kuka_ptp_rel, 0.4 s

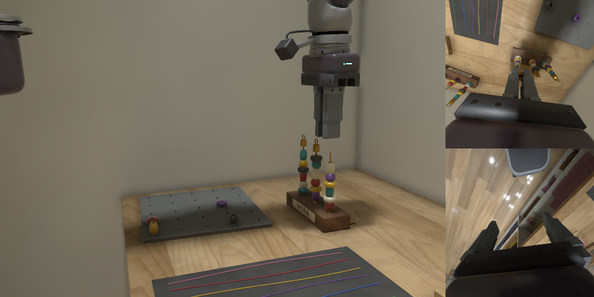R joints -13 4 41 115 0 19 13, 326 -126 221, 0 0 -100, 0 100 0, 94. L joints 45 52 18 67 0 45 3, 409 543 168, -1 -1 -100, -75 66 0, 11. Torso joints 820. Base. Camera 590 -124 291, -49 85 -21, 87 49 -4

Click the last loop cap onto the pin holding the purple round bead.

R: PTP_REL {A1 0.06, A2 -0.01, A3 0.01, A4 0.02, A5 0.04, A6 -0.03, A7 -0.09}
L: PTP_REL {A1 -0.58, A2 1.46, A3 -0.07, A4 -1.18, A5 -0.28, A6 -0.38, A7 -5.44}
L: GRIP(0.0)
